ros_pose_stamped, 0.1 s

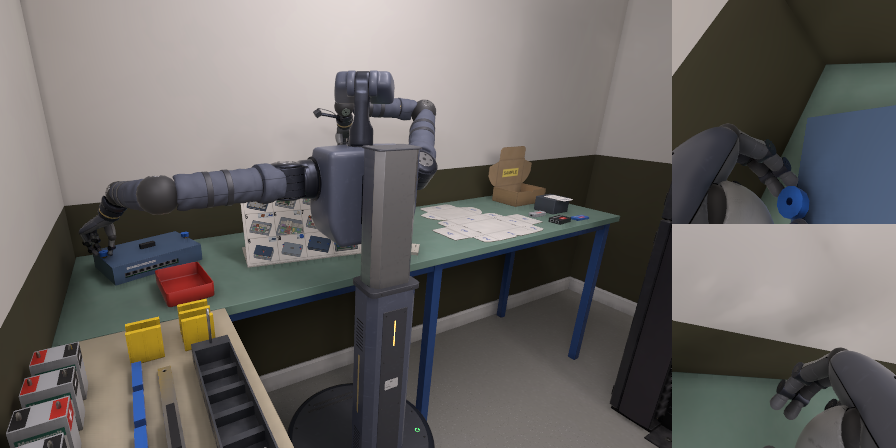R 464 -144 329, 0 0 -100, 86 -50 0, 30, tips 15 24 124, 24 69 125, 6 69 125, -10 40 66, -21 39 60. L 390 727 85, 0 0 -100, -57 -82 0, 27, tips 16 -26 124, 23 -68 125, 7 -68 125, -10 -42 56, -22 -42 51. Base. Camera -947 565 547, 86 -42 -31, -44 -90 1
right_pose: {position: {x: 0.4641, y: -0.1443, z: 0.3290}, orientation: {x: 0.867, y: 0.499, z: 0.001, w: 0.000}}
right_gripper: {position: 0.0297}
right_thumb: {thumb_x: 0.0147, thumb_y: 0.0244, thumb_z: 0.1244}
right_index: {index_x: 0.0239, index_y: 0.0691, index_z: 0.1253}
right_middle: {middle_x: 0.0064, middle_y: 0.0690, middle_z: 0.1251}
right_ring: {ring_x: -0.0097, ring_y: 0.0402, ring_z: 0.0660}
right_little: {little_x: -0.0214, little_y: 0.0392, little_z: 0.0597}
left_pose: {position: {x: 0.3903, y: 0.7274, z: 0.0851}, orientation: {x: 0.954, y: -0.300, z: 0.000, w: 0.001}}
left_gripper: {position: 0.0266}
left_thumb: {thumb_x: 0.0157, thumb_y: -0.0261, thumb_z: 0.1241}
left_index: {index_x: 0.0231, index_y: -0.0678, index_z: 0.1253}
left_middle: {middle_x: 0.0066, middle_y: -0.0677, middle_z: 0.1252}
left_ring: {ring_x: -0.0098, ring_y: -0.0416, ring_z: 0.0564}
left_little: {little_x: -0.0217, little_y: -0.0419, little_z: 0.0510}
base: {forward: 0.0000, left: 0.0000, turn_left: 0.000}

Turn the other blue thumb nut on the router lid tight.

right_pose: {position: {x: 0.4643, y: -0.1440, z: 0.3293}, orientation: {x: 0.867, y: 0.499, z: 0.001, w: 0.000}}
right_thumb: {thumb_x: 0.0139, thumb_y: 0.0247, thumb_z: 0.1245}
right_ring: {ring_x: -0.0098, ring_y: 0.0404, ring_z: 0.0654}
right_little: {little_x: -0.0212, little_y: 0.0391, little_z: 0.0598}
left_pose: {position: {x: 0.3908, y: 0.7285, z: 0.0849}, orientation: {x: 0.996, y: -0.091, z: 0.000, w: 0.002}}
left_gripper: {position: 0.0271}
left_thumb: {thumb_x: 0.0157, thumb_y: -0.0251, thumb_z: 0.1241}
left_index: {index_x: 0.0232, index_y: -0.0669, index_z: 0.1252}
left_middle: {middle_x: 0.0066, middle_y: -0.0676, middle_z: 0.1252}
left_ring: {ring_x: -0.0098, ring_y: -0.0416, ring_z: 0.0574}
left_little: {little_x: -0.0211, little_y: -0.0411, little_z: 0.0516}
